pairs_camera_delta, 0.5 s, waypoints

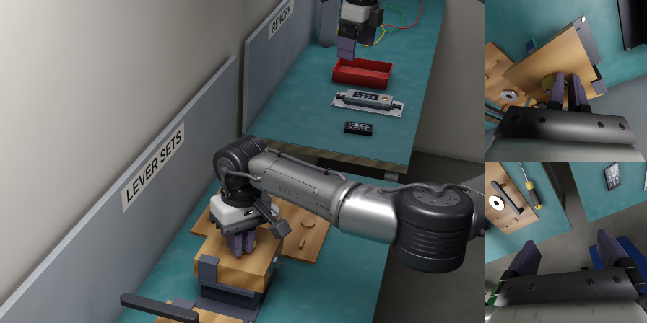R 254 -259 1460, -3 85 53, 55 -43 72, 94. L -5 147 1163, -3 85 53, -87 24 -43, 11. Camera 861, 3 -85 -53

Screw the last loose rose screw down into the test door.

R: position x=+0 y=+0 z=+0 | L: position x=+1 y=+0 z=+0 rotation rx=-0.2 ry=+5.0 rz=+3.0 grip=-11
